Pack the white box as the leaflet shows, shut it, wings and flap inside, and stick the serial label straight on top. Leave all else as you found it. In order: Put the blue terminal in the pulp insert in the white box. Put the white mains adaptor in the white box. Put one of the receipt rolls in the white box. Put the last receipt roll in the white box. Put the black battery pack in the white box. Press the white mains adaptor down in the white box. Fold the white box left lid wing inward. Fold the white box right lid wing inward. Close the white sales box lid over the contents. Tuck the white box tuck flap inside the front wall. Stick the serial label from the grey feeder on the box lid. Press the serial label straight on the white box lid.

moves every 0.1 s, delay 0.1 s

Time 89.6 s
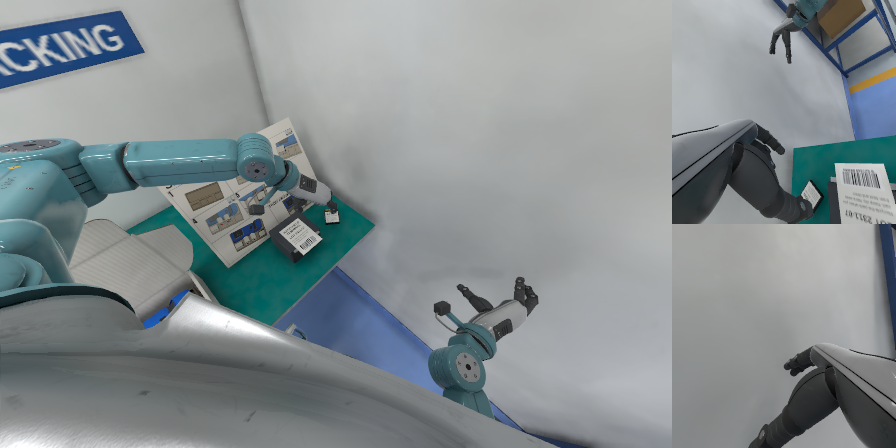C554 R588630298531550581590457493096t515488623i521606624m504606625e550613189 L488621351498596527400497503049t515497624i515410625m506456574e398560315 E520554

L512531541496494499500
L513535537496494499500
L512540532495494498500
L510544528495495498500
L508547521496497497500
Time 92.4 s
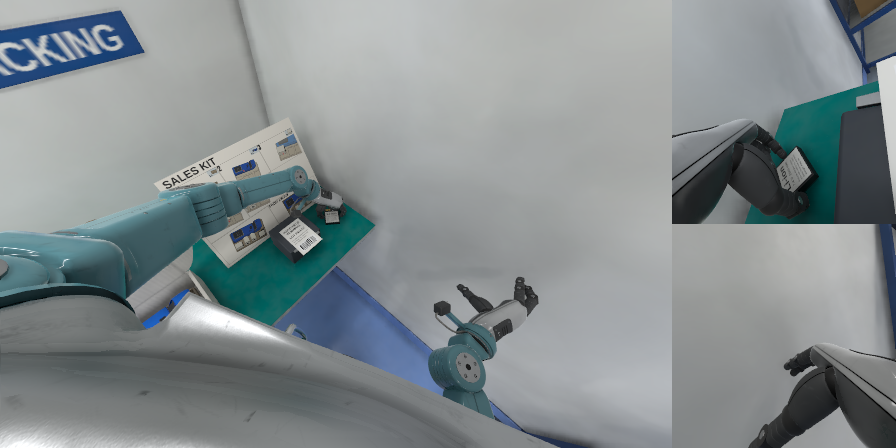C554 R588630298531550581590457493096t515488623i521606624m504606625e550613189 L497663377502599513401503490036t515488624i515419625m506456574e436585319 E520554

Lt500497500i500505500
Lt500501500i500501500
Lt500495500i500505500m500500499
Lt501490499i501510499m500500497
Lt501487498i501513498
Lm500500497
Lt501486498i502515497m500500497
Lm500500497
Li501514498m500500497
L501497499m500500497
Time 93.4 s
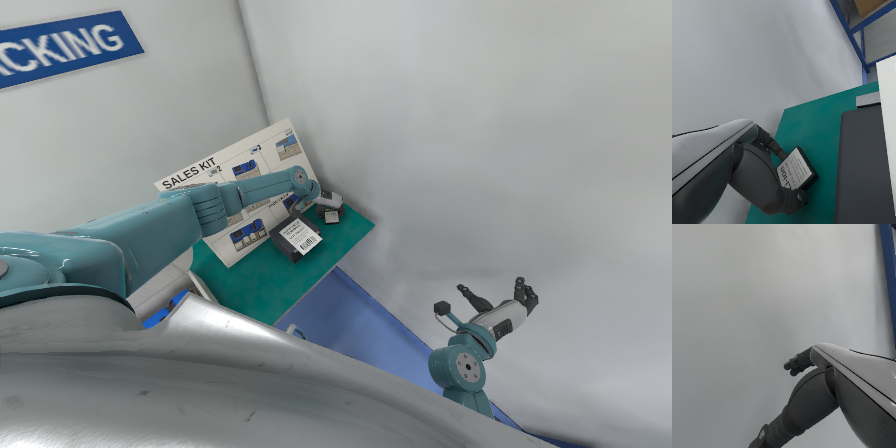C554 R588630298531550581590457493096t515488623i521606624m504606625e550613189 L497663377502599513401503490031t515485624i516424625m506456569e436585319 E520554

L504487497500501500500e491491505
L508475493500503500500m500500497
L519469482500506500500
L530470472499508500500m500500497
L537474467499508500500
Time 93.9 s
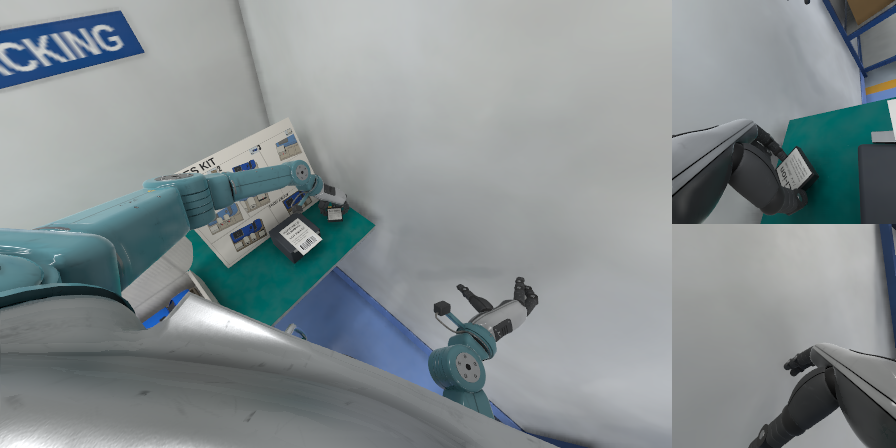C554 R588630298531550581590457493096t515488623i521606624m504606625e551613189 L503653371503599513400503497031t515485624i515424625m506456565e430579322 E520554

L539479465499508500500
L540482465500508500500m500499499e512493506
L540484464500509499500e516494506
L541485464499509499500e520496505
L541486463499509500500e524498503
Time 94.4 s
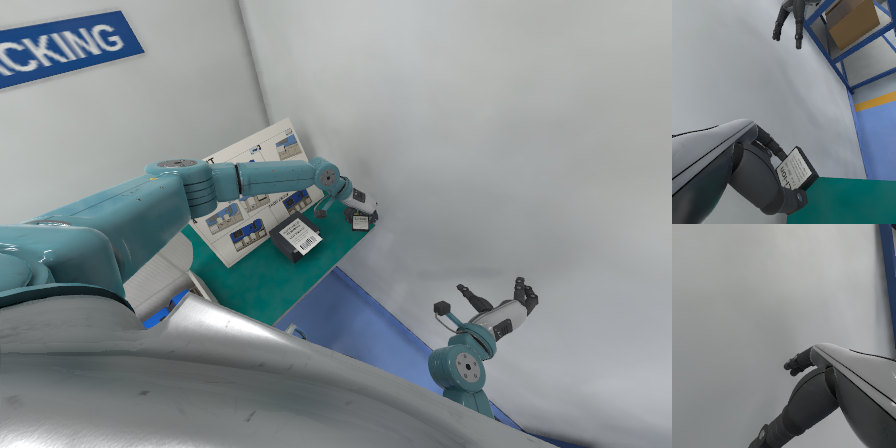C554 R588630298531550581590457493096t515488623i521606624m504606625e550613189 L522643354505599512401504510031t515485624i515424625m506455563e434576324 E520554

L541487464500509500500e527498502
L538489466500509499500e528498501
L524493478500506499500e518499500
L509497493
hold
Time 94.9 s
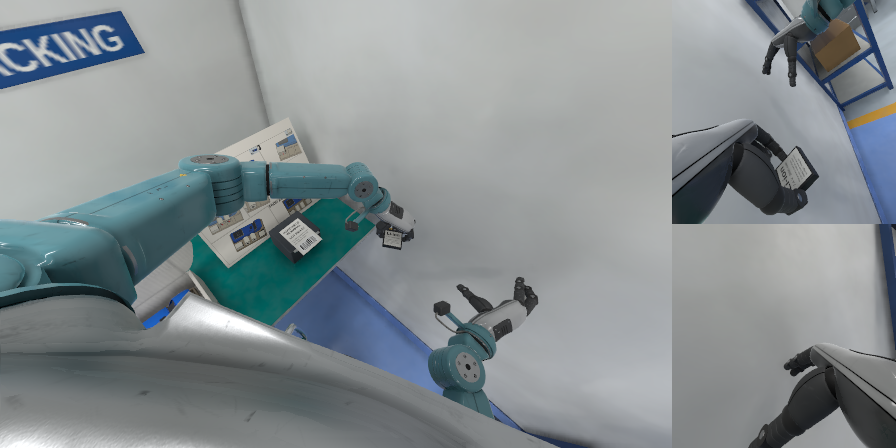C554 R588630298531550581590457493096t515488623i521606624m504606625e550613189 L541638337507599511403504525031t515485624i515424625m506455563e447575325 E520554

hold
hold
Lt500486499i502514498 B499501504
B497502512
B496503521
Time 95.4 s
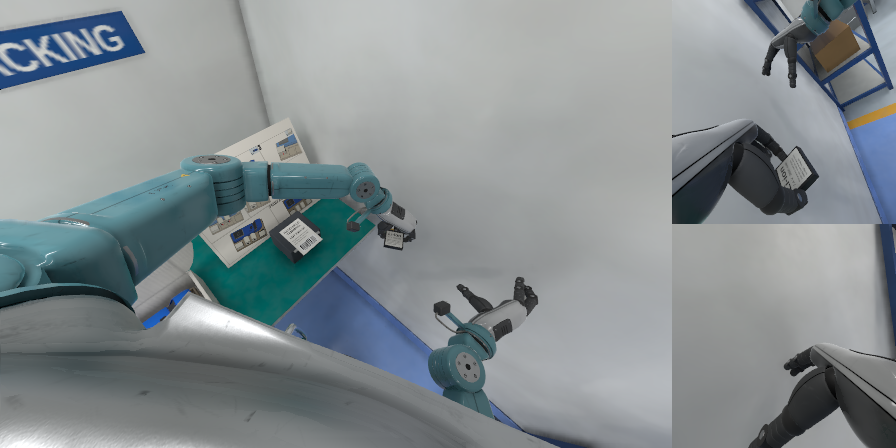C554 R588630298531550581590457493096t515488623i521606624m504606625e550613189 L541638337507599510403504525031t515485624i515424625m506455563e447575325 E520554

B494504529
B492505537
B491506544
B489507551
B488508558
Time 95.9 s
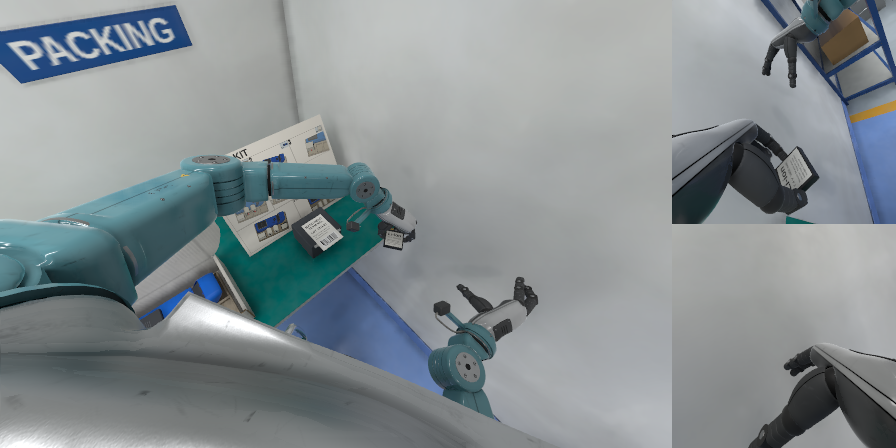C554 R588630298531550581590457493096t515488623i521606624m504606625e550613189 L541638337507599511403504525031t515485625i515424625m506455563e447575325 E520554

B487509564
B486509568
B484510572
B484510575
B483510578
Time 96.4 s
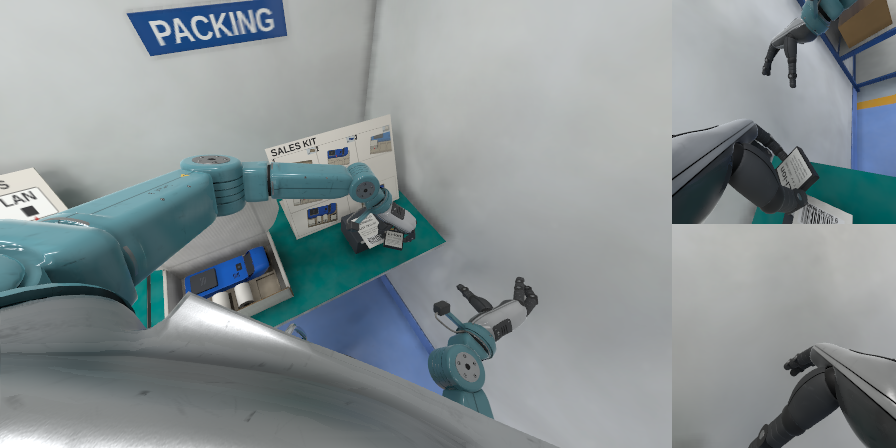C554 R588630298531550581590457493096t515488623i521606624m504606625e550613190 L541638337507599510403504525031t515485625i515424625m506455563e444575323 E520554

B483510580
B483511580
B483511580
B483511579
B484510577
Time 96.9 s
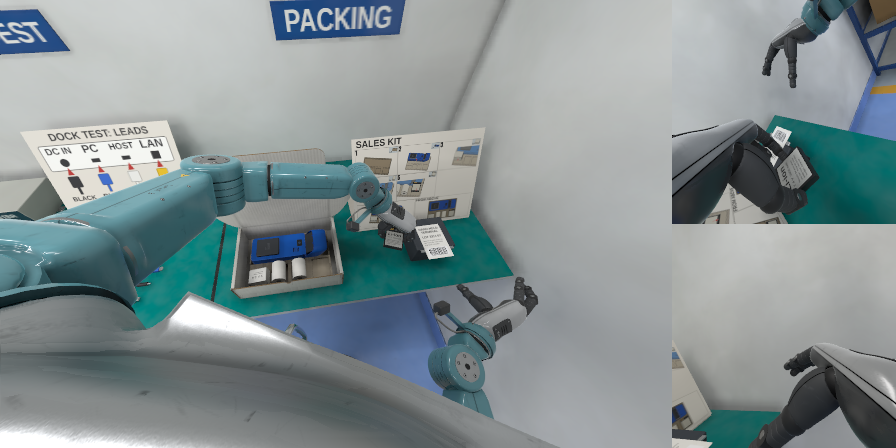C554 R588630298531550581590457493096t515488623i521606624m504606625e550613189 L541638337507599510403505525031t515485625i515424625m506455563e447575325 E520554

B485509574
B485509570
B486509565
B487509560
B489508554
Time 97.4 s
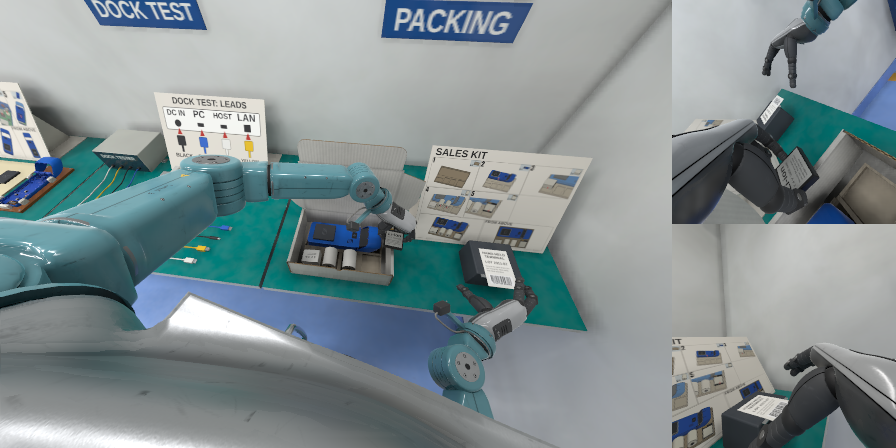C554 R588630298531550581590457493096t515488623i521606624m504606625e550613189 L541638337507599510403505525031t515485625i515424625m506455563e447575325 E520554

B490506547
B492505540
B493505533
B495504525
B497502516
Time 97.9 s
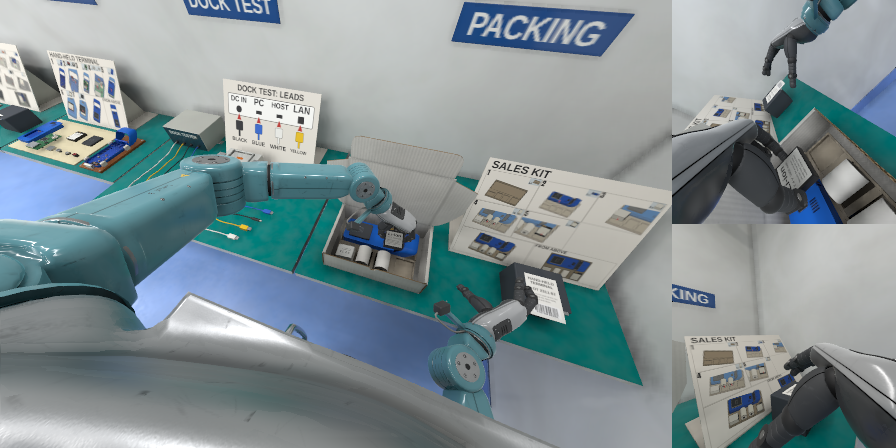C554 R588630298531550581590457493096t515488623i521606624m504606625e550613189 L541638337507599511403505525031t515486625i515424625m506455563e447575325 E520554

Lt501485498 B499501507
hold
hold
hold
hold
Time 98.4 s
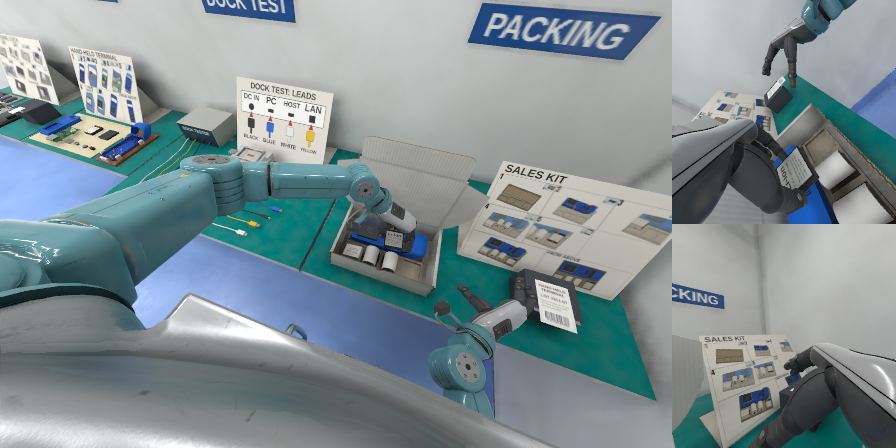C554 R588630298531550581590457493096t515488623i521606624m504606625e550613189 L541638337507599510403504525031t515485625i515424625m506455563e448575325 E520554

E488499
E462496
E430491
E406488
E400487
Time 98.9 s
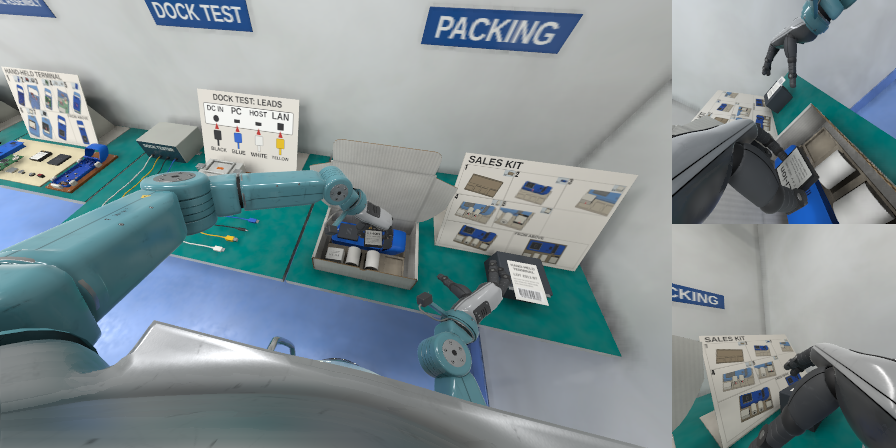C553 R575630313515550585590457510096t515488623i521606624m504606625e558613199 L522638343505599512400504507031t515485625i515424625m506455563e432575314 E509553

E414489
E445493
hold
hold
hold
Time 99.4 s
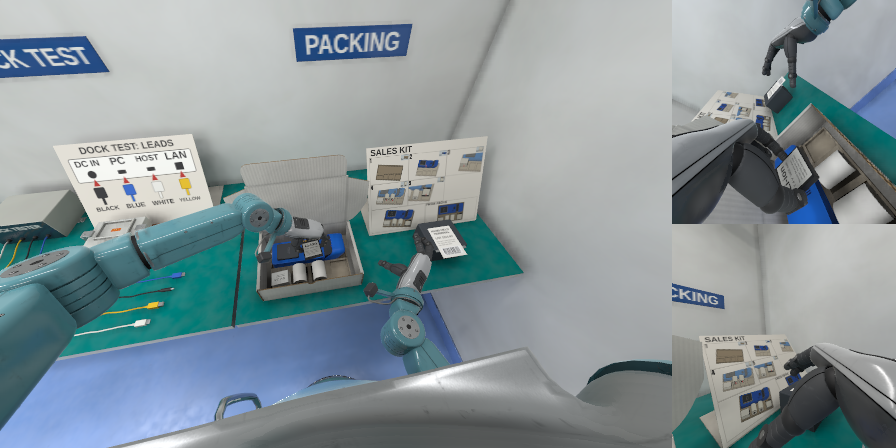C550 R542631334484550585581457540096t515488623i521606624m504606625e567614222 L482639343501599513404504471031t515485625i515424625m506455563e408576284 E489550

hold
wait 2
L520508497500504500500
L540518494501507500500
L545529492501508500500
L537536492500506500500
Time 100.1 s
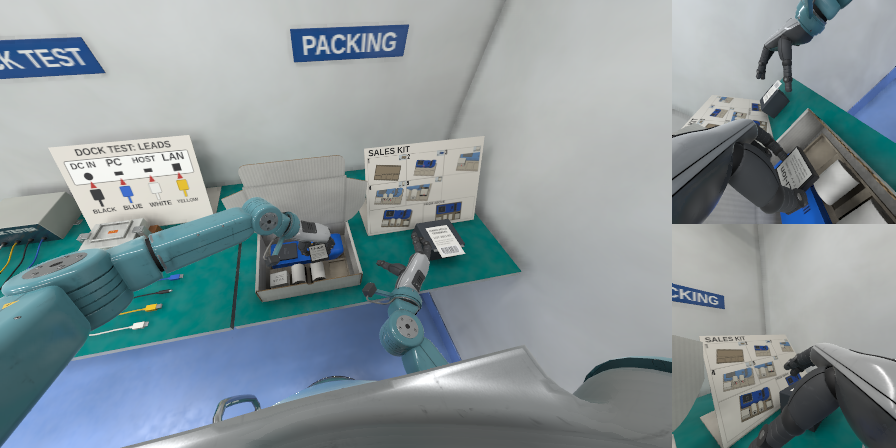C550 R542631335484550585580457541096t515488623i521606624m504606625e567614222 L490642342501599513403505476031t515485625i515424626m506455563e415578285 E488550

L525536494500504500500t502485498
L515530497
L507518499
hold
hold
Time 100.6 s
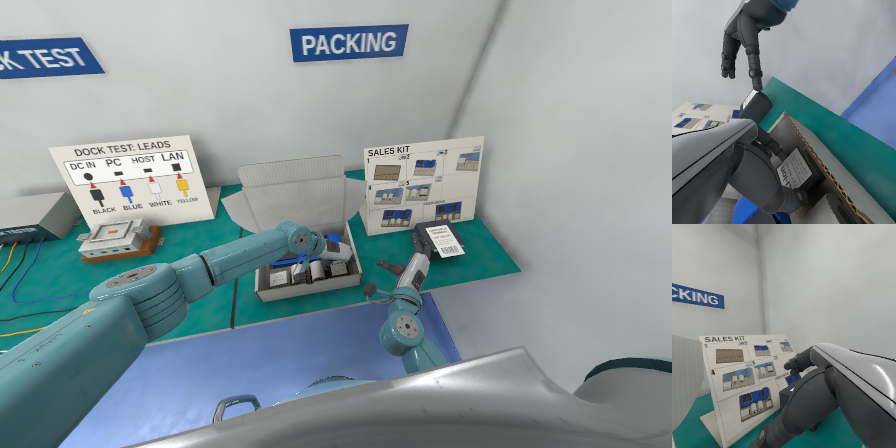C550 R542631335484550585580457541096t515488623i521606624m504606625e567614222 L502659339502599513402504482031t516485625i515424626m506455563e430587284 E488550

hold
hold
L500502500501501500500
L500505500
L500506499501501500500
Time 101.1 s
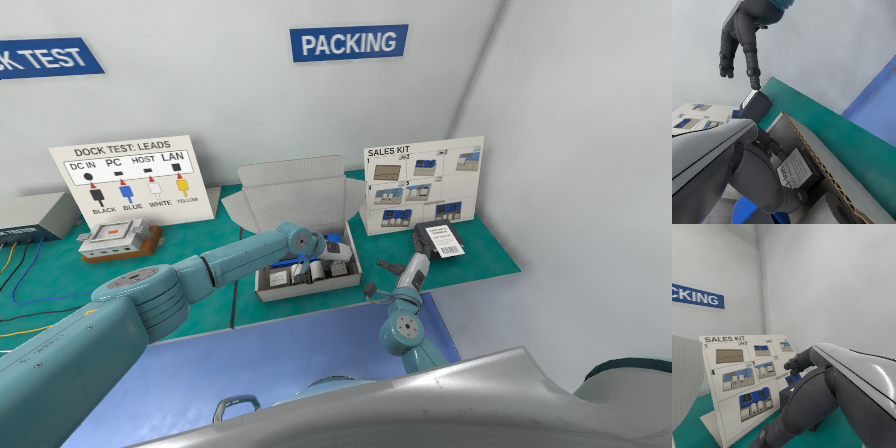C550 R542631335484550585580457541096t515488623i521606624m504606625e567614222 L502659339502599514402505483031t516485625i515424626m506455563e430587284 E488550

L500506500
L500504500
hold
hold
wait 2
Lt500493499i500507499
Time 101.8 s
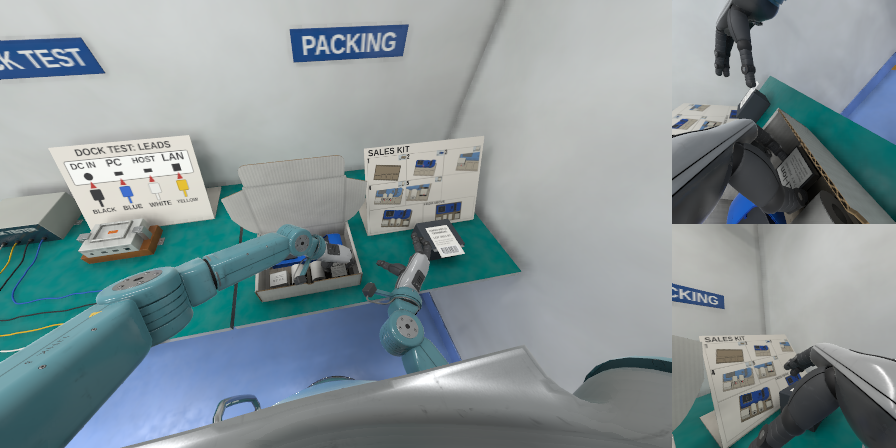C550 R542631335484550585580457541096t515488623i521606624m504606625e567614222 L502661339502599515401504484031t516485625i515424626m506455563e431588284 E488550

L500502500t501500500i500501500
Lt500501500i500499500
Lt500501500i500498500
Lt500502500i500498500
Lt500503500i500498500
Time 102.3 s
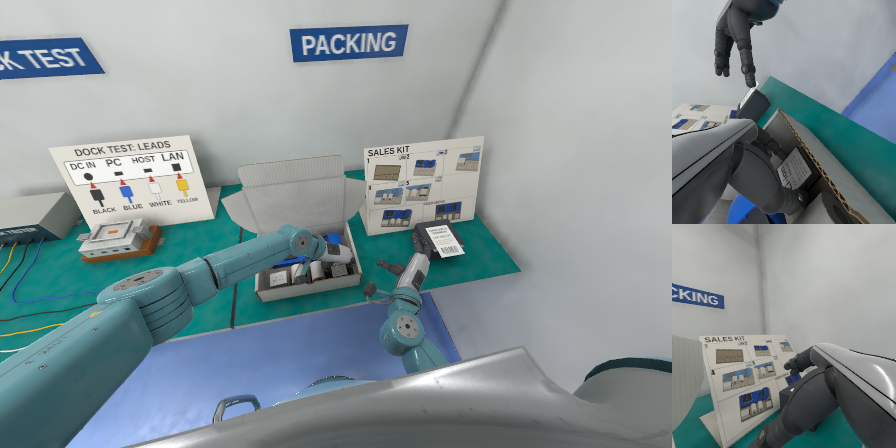C550 R542631335484550585580457541096t515488623i521606624m504606625e567614222 L502661340502599515401504484033t516487625i515422626m506455563e431588284 E488550

Lt499506500i500495500m500501504
Li500494500m500501506
L500502499t499507500i500493500m500500506
Li500494499m500500506
Lt499506500m500500506
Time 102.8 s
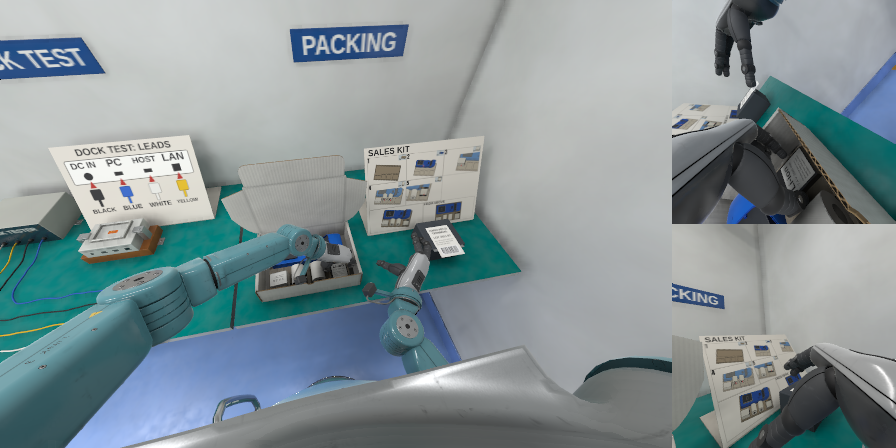C550 R542631335484550585580457541096t515488623i521606624m504606625e567614222 L502661340502599515401504483037t515488624i515418626m506456570e431588284 E488550

Lt499506500
hold
Lt499506500
Lt500506500
Lt500506500i500495500
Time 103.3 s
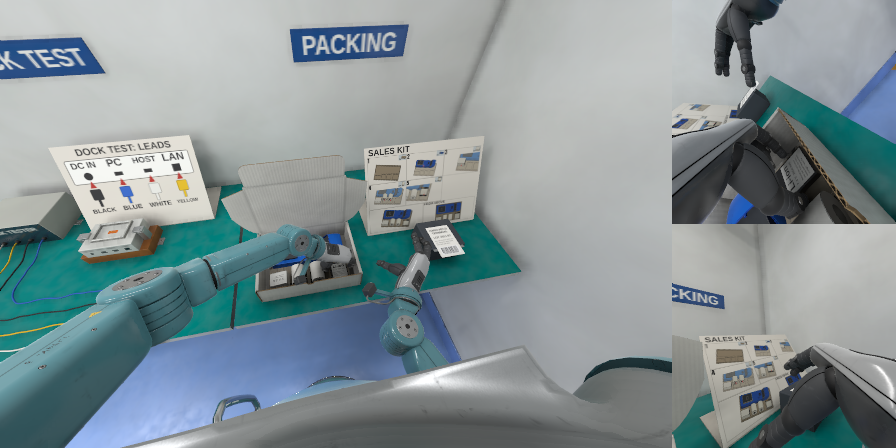C550 R542631335484550585580457541096t515488623i521606624m504606625e567614222 L502661340502599515401504483038t515490624i515418625m506456574e431588284 E488550

hold
Li500494499
hold
Ri499500500m500490500 Li500495499
Ri497500500m500466493 Lt500506500
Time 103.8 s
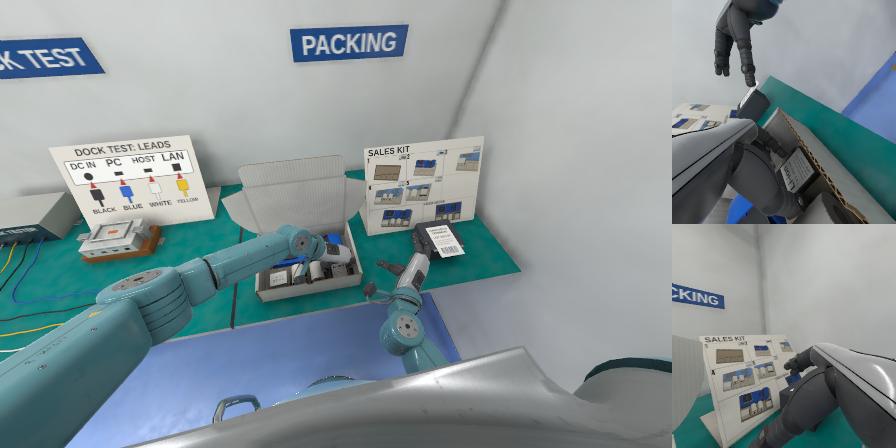C550 R542631335484550585580457541096t515488623i521606624m504606625e567614222 L502661340502599515401504483039t515490624i515417625m506456574e431588284 E488550

Ri495500500m501445471
Ri495500500m502451457
Rm502473461
Lt501505500
Rm500498493
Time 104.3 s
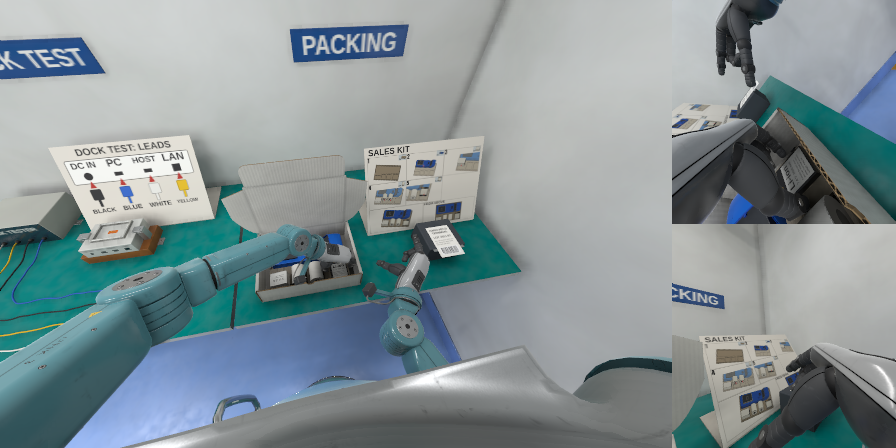C550 R542631335484550585580457541072t515488623i515605624m506545581e567614222 L502661340502599515401504483040t514491625i515417625m506456574e431588284 E488550

Rm500499495 Lt501504499i500496500
Rm500500496 Lt501503499
hold
Lt501501500
R503500504500498499500t500504501i500490501e509501505 L500496499t501504500i500494499
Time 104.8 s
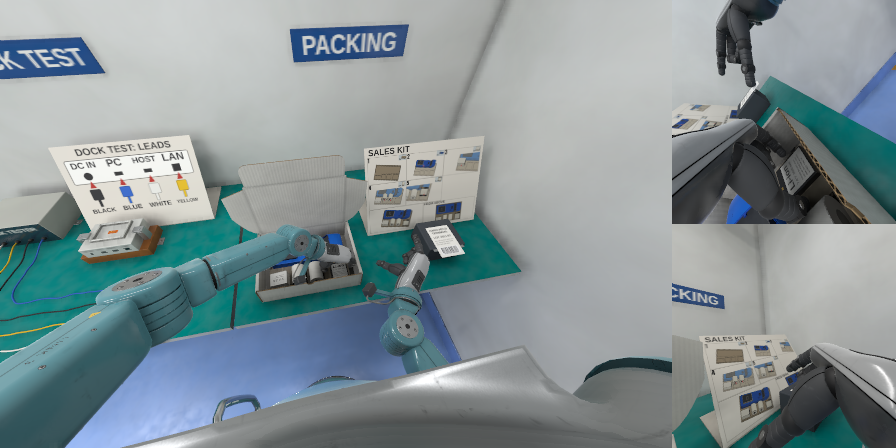C550 R542631335484550585580457541072t515488623i515605624m506544574e567614222 L502661340502599515401505484043t515493624i515415625m506456574e431588284 E488550

R509501514501494498500t500510502i500485502e528501518 L496483500500498499500e485490504
R514501525503489496500t500511501i500484501e538499526 L489469503501495498500t500500501i500495500
R516499533504486495500t500513500i500494500e538497529 L478460504503490495500t500497501
R516496536503485495500t500510500i500495500e535495531 L468460503504486493500i500503501
R515493538503485495500t500505500i500493500e534492533 L461463500505485491500i500504500
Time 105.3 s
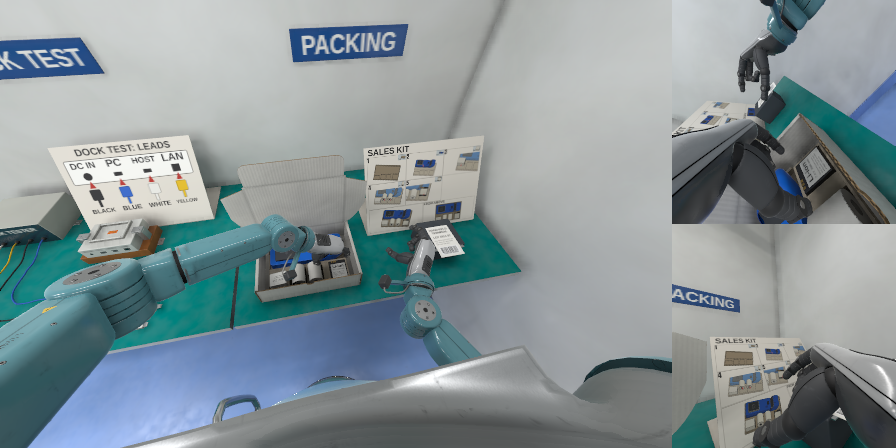C550 R547631346473548583569450552049t515502625i515589625m506544574e580614231 L495647340506598518404510473047t516494625i515409625m506456574e419583284 E488550

R515492539504485495500t500501500i500498500 L457468495506485490500i500504500
R515492539504485494500t500503500i500497500 L454473491506485490500
R514491538503485494500t500502500i500502500 L452477489507486490500
R512490537502485493500 L450480487507486490500
R510489536502485493500 L449482487507486490500
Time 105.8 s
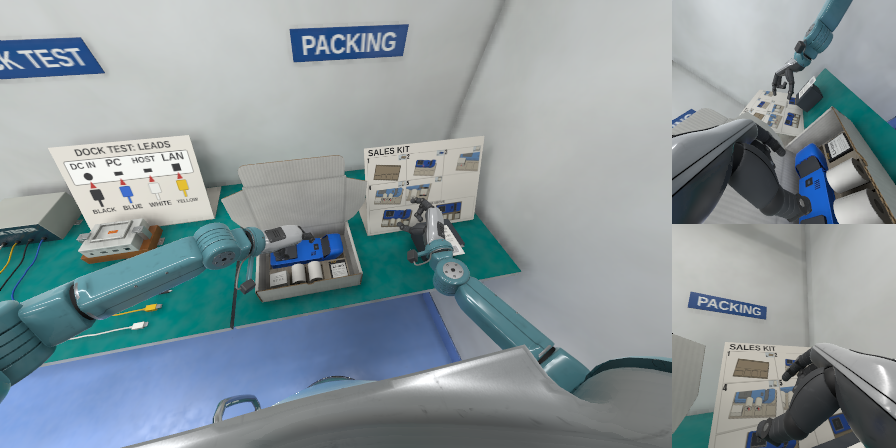C550 R554626367455547576547440565042t515507625i515585625m506544574e596608250 L472631338516593533418531452043t515493625i515414625m506456574e392582268 E488550

R507488534502486492500 L449483489507486490500
R504488531500487490500e511484533 L449482493506486491500
R500486528499488489500e511482533 L449481498504485492500
R495483524500488489500e499492525 L451480503503484492500
R491485517499490489500e478511512 L457481508502486493500
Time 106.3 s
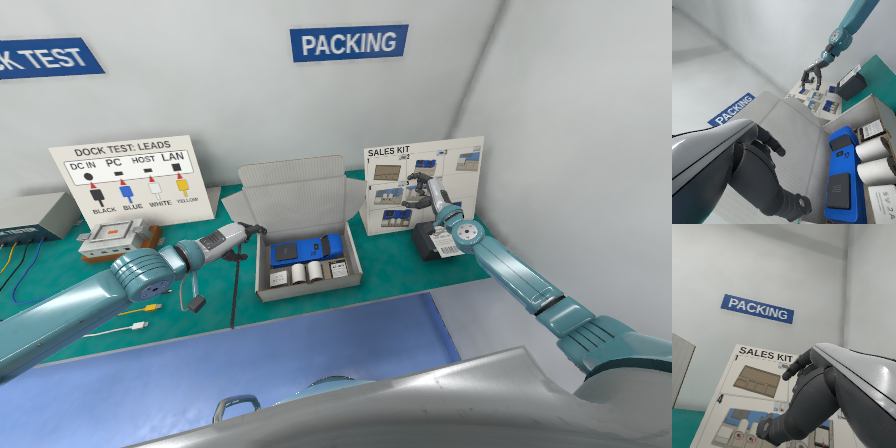C550 R556619383446555564518434573043t515507625i515586625m506544574e602601268 L445620335521586547441549436043t515493625i515414625m506456574e377580243 E488550

R491488511497493489500 L462481511500487494500
R489489508496496487500 L463480517498486495500
R483485506496496485500 L463477524497485495500
R477485504496496484500 L464478531497484494500
R472485503496496484500 L467481536497483494500
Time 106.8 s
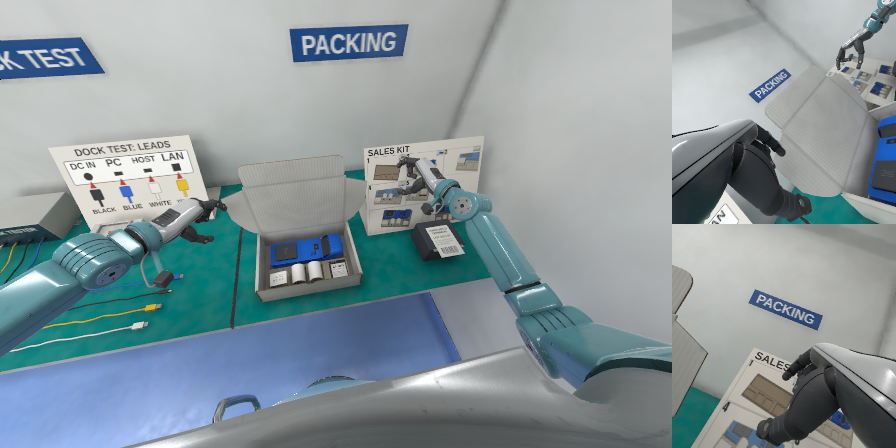C550 R549612388454571554494437577043t515507625i515586625m506544574e591605274 L424609344517585550465553423043t515493625i515414625m506456574e374577237 E488550

R467488503496496485500 L475489541497483494500
R462491504496496486500 L484497546498483494500
R459498506497496488500 L497508546500484494500
R458505506498497492500 L510517541501487495500
R470506504499498496500 L512515526501492498500
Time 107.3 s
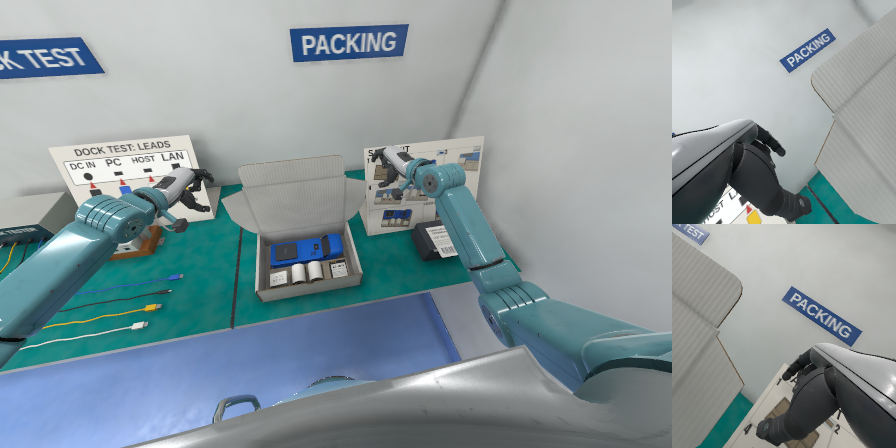C550 R530609390470584546473446580043t515507625i515586625m506544574e579605285 L416607367513585551496552415043t515493625i515414625m506456574e383584251 E488550

R487503501 L507507511
hold
hold
R500500500 L501500500500500500500
hold
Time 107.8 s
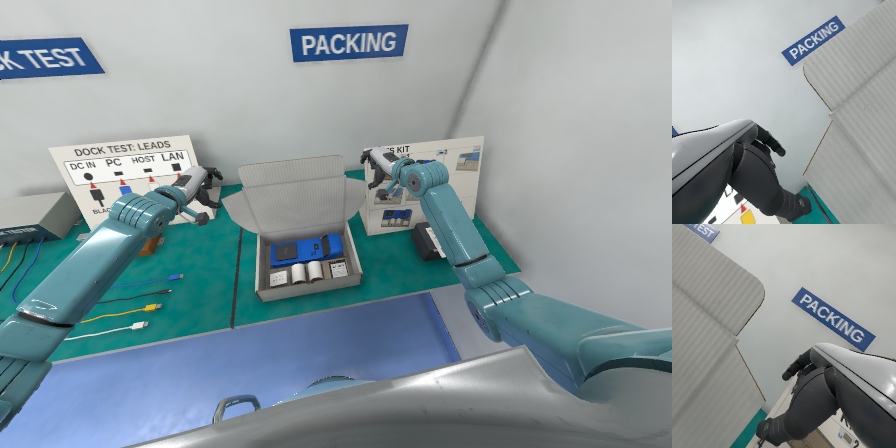C550 R524610391471584545471447580043t515507625i515586625m506544574e573605288 L418610372511584552501553415043t515493625i515414625m506456574e391590257 E488550

L500500500
hold
L499500499
L495500489
L490501475499500501500
L491507463499500502500
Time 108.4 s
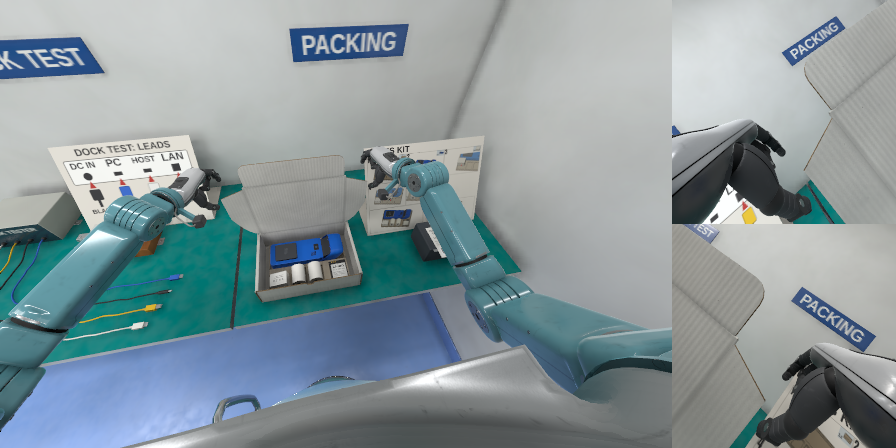C550 R524610391471584545471447580043t515507625i515586625m506544574e573605287 L416610366511585552500552415043t515493625i515414625m506456574e388590252 E488550

L498515457499500502500
L506522457499501502500
L513526460498501502500
L522528467
L531528474499500501500
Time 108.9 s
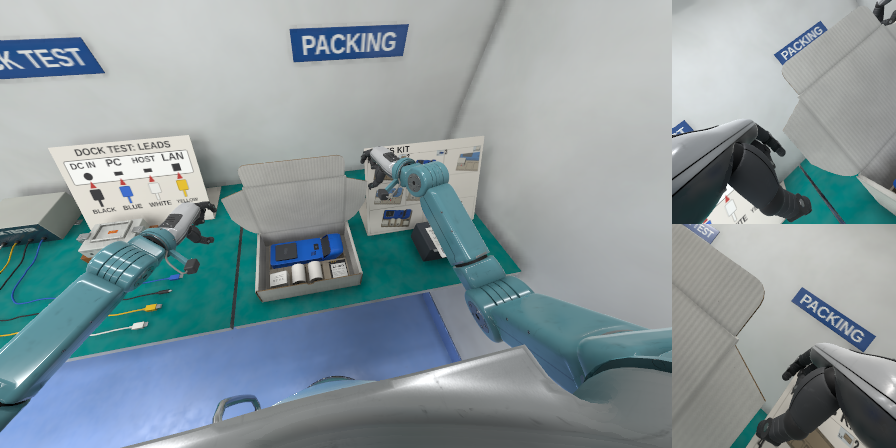C550 R524610391471584545471447580043t515507625i515586625m506544574e573605288 L419620347508586550498550414043t515493625i515414625m506456574e385594236 E488550

L540526483499500502500
L545522491498499502500e533526499
L547521496498499502500e537525504
L547520499499499502500e542524504
L546523499499498502500e544521502
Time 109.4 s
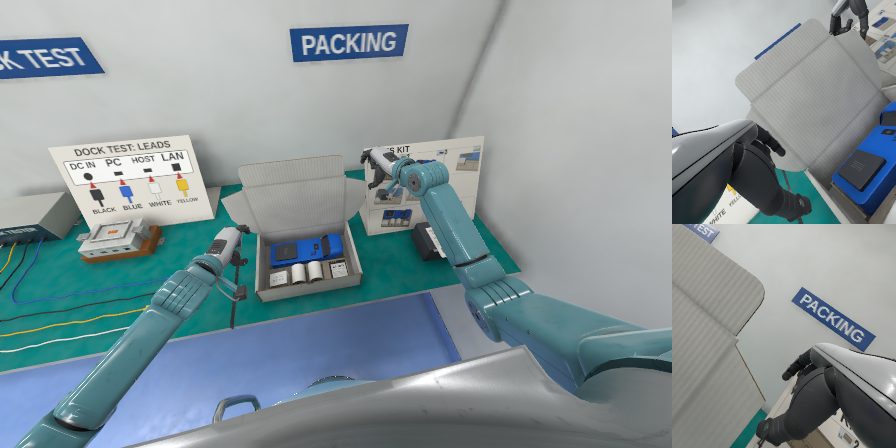C550 R524610391471584545471447580043t515507625i515586625m506544574e573605287 L444634340505587548497548413043t515493625i515414625m506456574e406610231 E488550

L544525497499498502500
L534527496499499502500
L523526496
L511518498500500501500
L504508499
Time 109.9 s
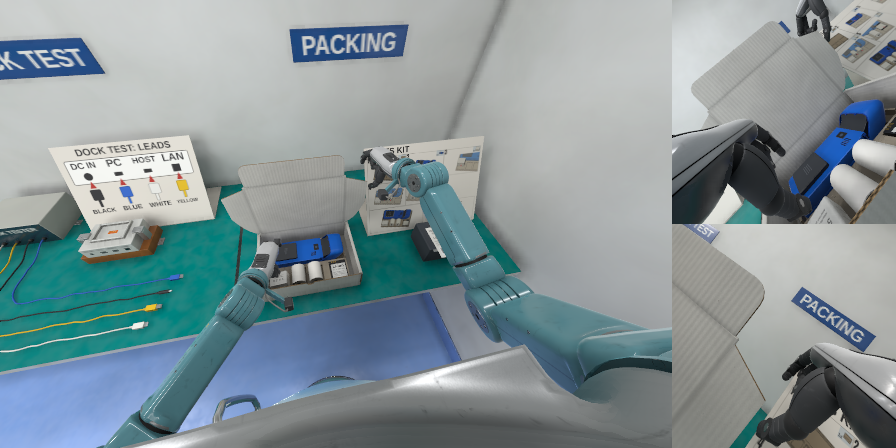C550 R524610391471584545471447580043t515507625i515586625m506544574e573605287 L459646338501588547498547412043t515493625i515414625m506456574e421616230 E488550

hold
hold
hold
L500503500
L500507500499500499500
L500508500
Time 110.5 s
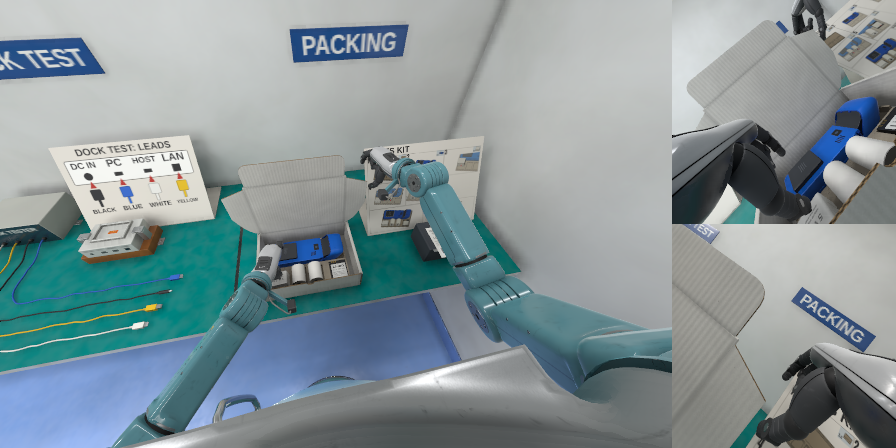C550 R524610391471584545471447580043t515507625i515586625m506544574e573605288 L459648338501588547498547412043t515493625i515414625m506456574e423616230 E488550

L499506501
L499504500
L499503500
L499503500
L498503500
L498504500t499501499
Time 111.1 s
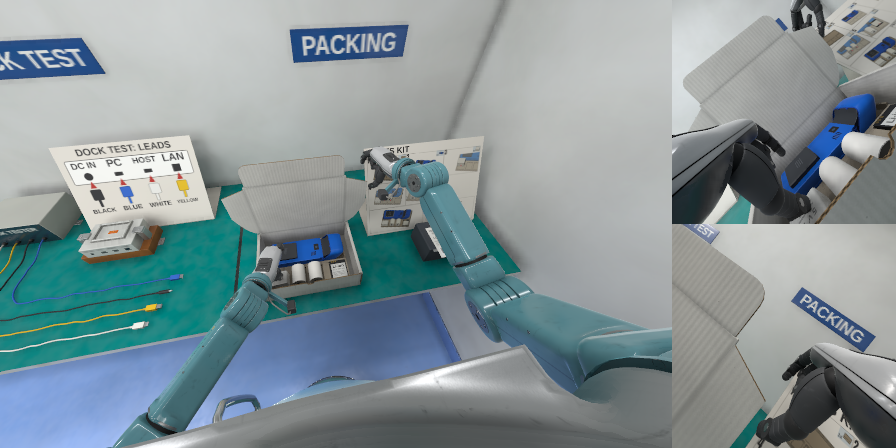C550 R524610391471584545471447580043t515507625i515586625m506544574e573605288 L459650338502589546498546411042t516492625i515414625m506456574e423616230 E488550

L497504500
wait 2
Lt499503500
hold
Lt499504500
hold
Lt498504501
hold
L500502500t499505501
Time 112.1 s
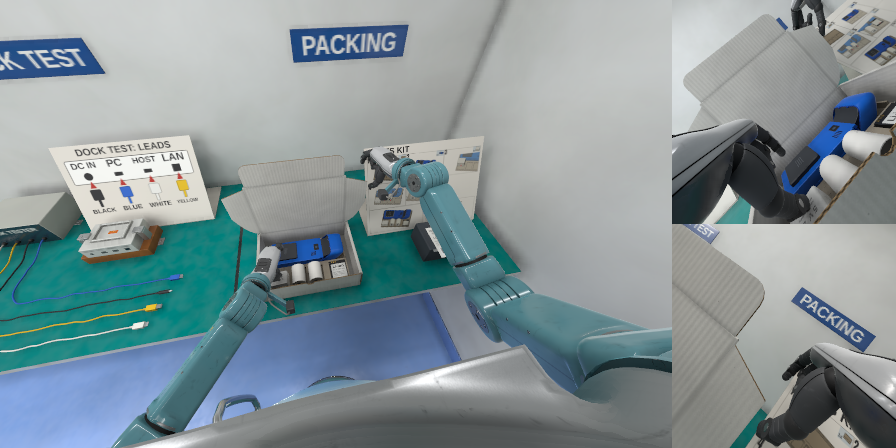C550 R524610391471584545471447580043t515507625i515586625m506544574e573605288 L459650338502588547498547412042t515491624i515414625m506456574e423616230 E488550

L500499500t499505500
L502496500
L508495501
L515495502t501499500
L517498502t501498500
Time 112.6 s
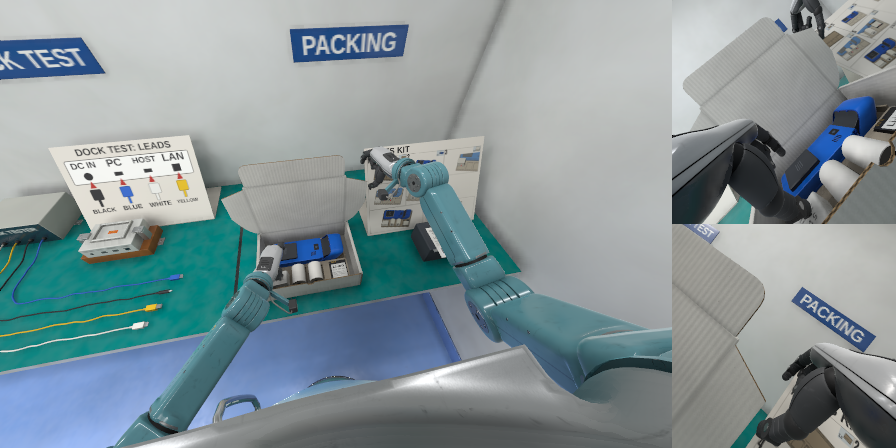C550 R524610391471584545471447580043t515507625i515586625m506544574e573605288 L461649338502589546498546411046t514496625i515414625m506456574e424617230 E488550

L516502502t501497500
L510506502
L505508501
L501508500
L499507500e499500500
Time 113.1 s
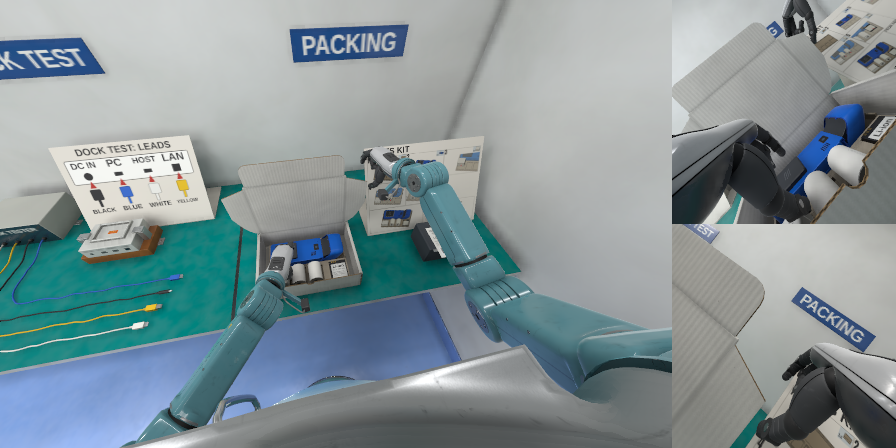C550 R524610391471584545471447580043t515507625i515586625m506544574e573605287 L467651339502589547498547412043t515493625i515414625m506456574e430618231 E488550

L498503500e497500501
L497501499e496500500
L497500499
L497500499
L498500500
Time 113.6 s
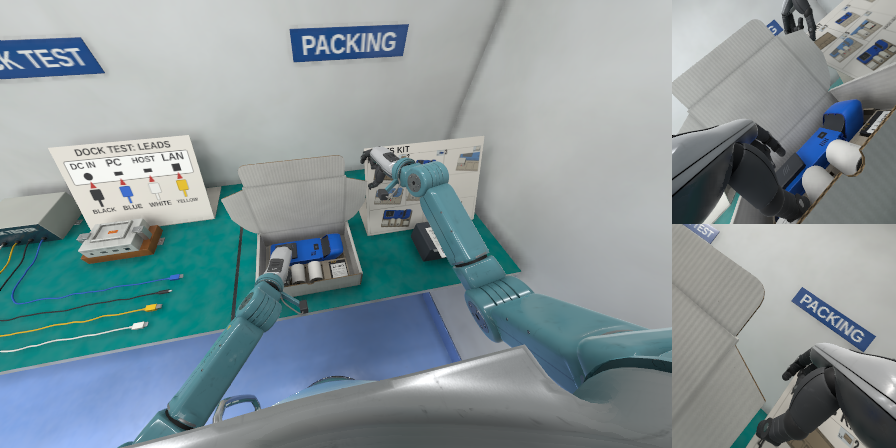C550 R524610391471584545471447580043t515507625i515586625m506544574e573605288 L465652339502588547498547412043t515493625i515414625m506456574e429617231 E488550

L498500500
hold
hold
L501500500
L503499501
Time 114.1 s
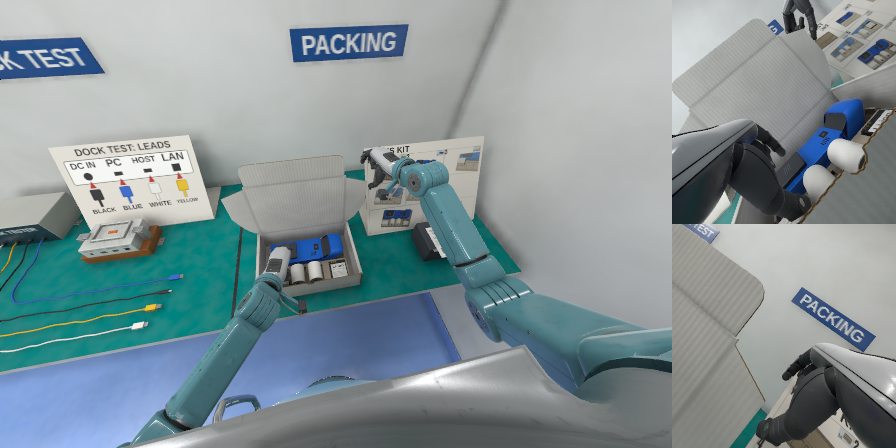C550 R524610391471584545471447580043t515507625i515586625m506544574e573605288 L465652339502588547498547412043t516493625i515414625m506456574e428617231 E488550

L504498501
L504496501
hold
L501498500
hold
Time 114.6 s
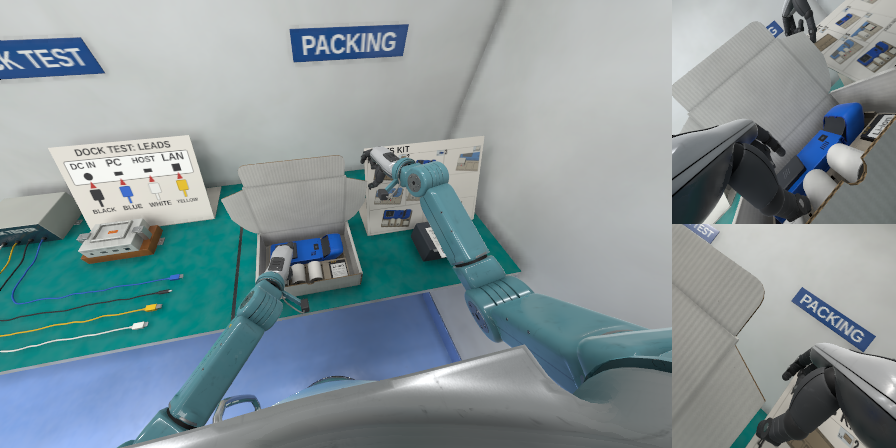C550 R524610391471584545471447580043t515507625i515586625m506544574e573605288 L466651339502588547498547412043t515493625i515414625m506456574e429617231 E488550

hold
hold
L495486498
L488472497
L475465497501500500500
L463465497501500499500
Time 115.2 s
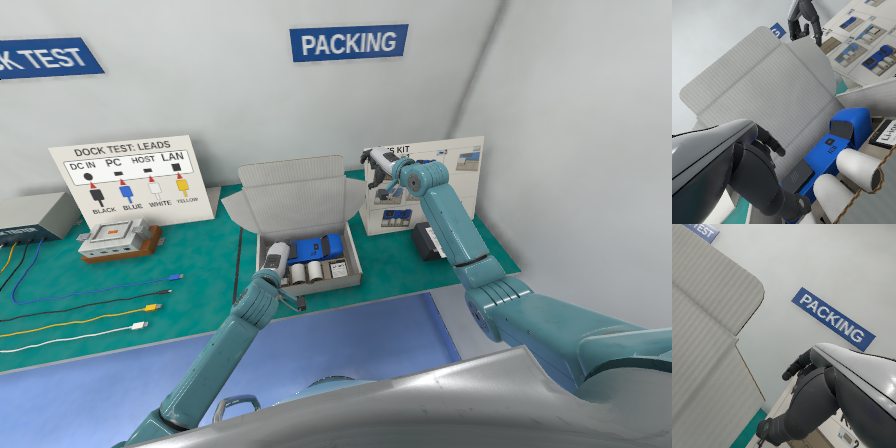C550 R524610391471584545471447580043t515507625i515586625m506544574e573605288 L464645338502588547498547412043t515493625i515414625m506456574e426617231 E488550

L455468499501500498500
L452471501501500498500e454482499
L450474504502500498500e455479500
L450476507502500497500e458476499
L451477511502500497500e461474502
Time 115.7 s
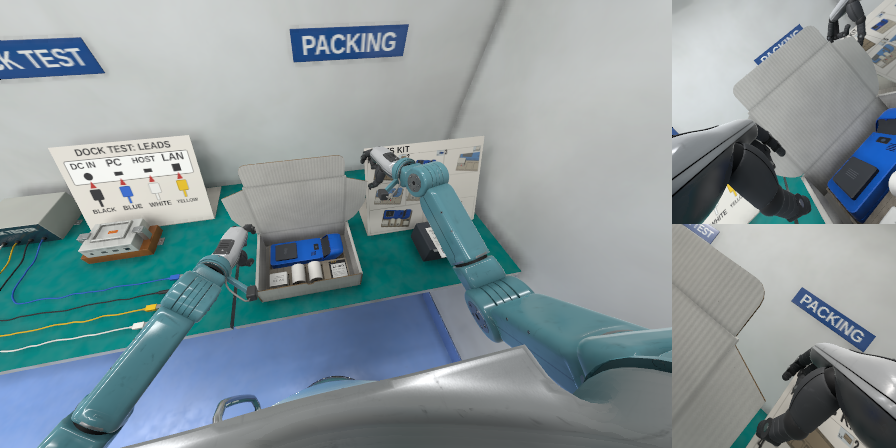C550 R524610391471584545471447580043t515507625i515586625m506544574e573605287 L438627339505587549500549413043t515493625i515414625m506456574e399606230 E488550

L452475516502500497500e464472507
L457475524502500497500e470473515
L464475533502501498500
L477479542501501499500
L490483548500501499500
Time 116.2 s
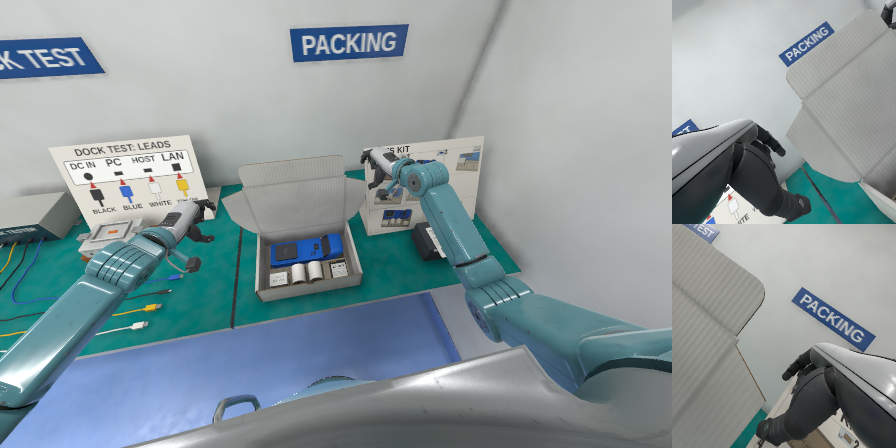C550 R524610391471584545471447580043t515507625i515586625m506544574e573605288 L416614352509585552501552415043t515493625i515414625m506456574e386593241 E488550

L504490548500501499500
L513496542501501499500
L512500525
hold
hold
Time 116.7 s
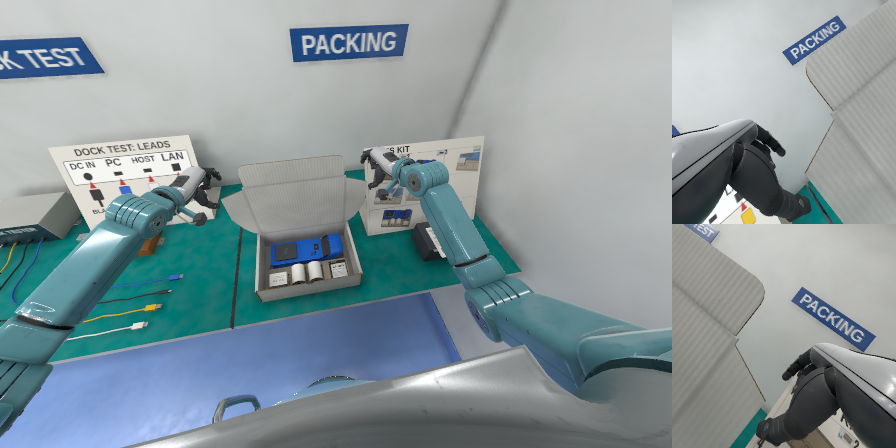C550 R524610391471584545471447580043t515507625i515586625m506544574e573605287 L418610371512585552501552415043t515493625i515414625m506456574e391591257 E488550

L501501500
hold
hold
hold
hold
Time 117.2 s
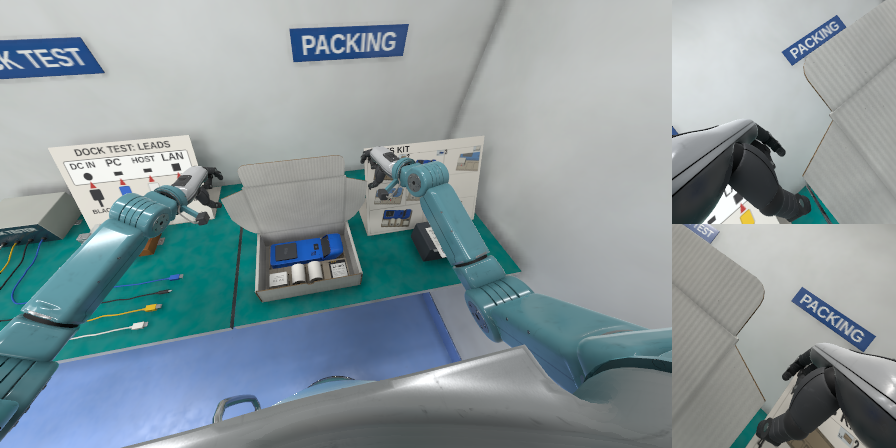C550 R524610391471584545471447580043t515507625i515586625m506544574e573605287 L418610372511584552501553415043t515493625i515414625m506456574e392591257 E488550

R494500496 L507500498
R489500491 L513500495
R492500486 L512500490501500500500
R498499483502500500500 L507500485502499501500
R501500482 L506500483
